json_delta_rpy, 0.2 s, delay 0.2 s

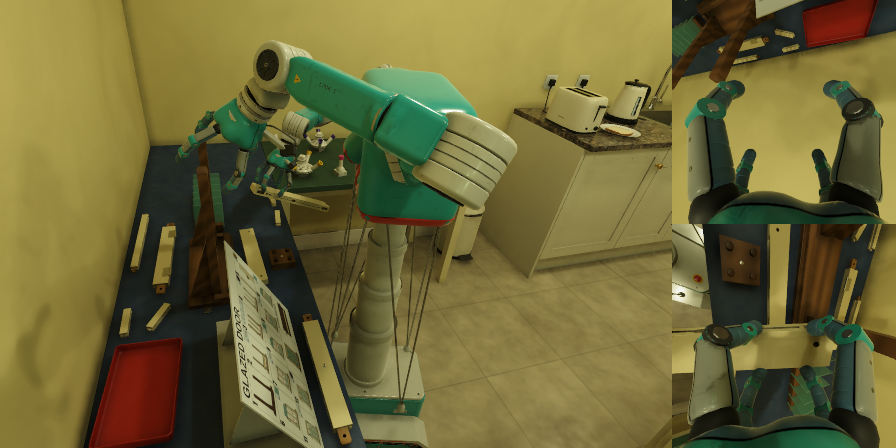R 382 -113 970, 34 31 -89, 90 -38 22, 62, tips 0 -39 123, 40 0 122, 0 36 122, -38 0 122. L 403 368 1285, 60 -18 -78, -51 67 -55, 108, tips 0 61 123, 60 0 123, 0 -60 123, -60 0 123. Base. Camera 204 1011 1585, -3 -84 -55, -100 -1 7

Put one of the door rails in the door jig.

{"right": {"position": {"x": 1.2, "y": 22.8, "z": 12.6}, "rotation": {"roll": 5.2, "pitch": 0.6, "yaw": -5.4}, "grip": 0.37}, "left": {"position": {"x": -4.6, "y": -17.4, "z": -18.4}, "rotation": {"roll": -4.5, "pitch": 6.1, "yaw": 2.5}, "grip": 0.67, "thumb": {"thumb_x": 0.0, "thumb_y": -3.0, "thumb_z": 0.2}, "index": {"index_x": -6.2, "index_y": 0.0, "index_z": 0.1}, "middle": {"middle_x": 0.0, "middle_y": 6.2, "middle_z": 0.1}, "ring": {"ring_x": 6.2, "ring_y": 0.0, "ring_z": 0.1}}, "base": {"forward": 0.6, "left": -0.1, "turn_left": 0.1}}
